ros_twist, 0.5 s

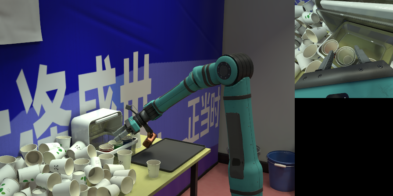R 734 -149 838, 68 48 -56, 57 -82 0, 65. Camera -174 1451 1462, 41 -88 -23, -91 -42 0

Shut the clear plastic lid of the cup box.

twist: {linear: {x: -0.090, y: 0.015, z: 0.119}, angular: {x: -0.34, y: 0.27, z: 0.97}}
gripper: {position: 0.065}
